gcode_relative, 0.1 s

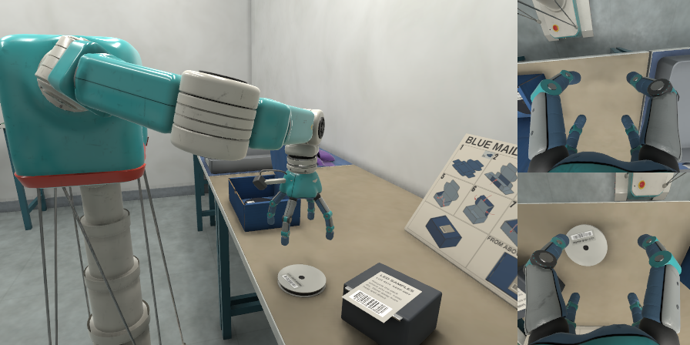R 430 -324 908, -1 1 -100, 72 69 0, 120, tips 0 -67 123, 66 0 123, 0 66 123, -66 0 123. L 381 300 938, -1 0 -100, -64 77 0, 85, tips 0 49 123, 50 0 123, 0 -49 123, -50 0 123. Base. Camera 166 -933 1229, 26 92 -29, 96 -28 0

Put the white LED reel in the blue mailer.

T1 G91 G1 X-1.2 Y-14.4 Z-18.6
T2 G91 G1 X0.0 Y0.0 Z0.0 A0.0 B0.0 C0.0 S85.5
